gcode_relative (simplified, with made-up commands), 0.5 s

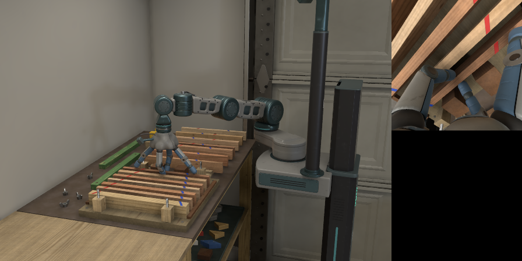R 474 352 73, 0 2 -100, 8 -100 -2, 15, tips 0 -16 156, 120 0 142, 0 18 157, -120 0 142. Base. Camera -253 1742 679, 38 -88 -27, -92 -39 -1

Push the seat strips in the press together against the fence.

G91 G1 X12.9 Y9.1 Z19.5 A11.0 B-8.0 C-13.6 S66.5
M100 (thumb) 0.0 -32.3 0.9
M100 (index) 3.2 0.0 -3.2
M100 (middle) 0.0 31.8 0.7
M100 (ring) -2.1 0.0 -2.5
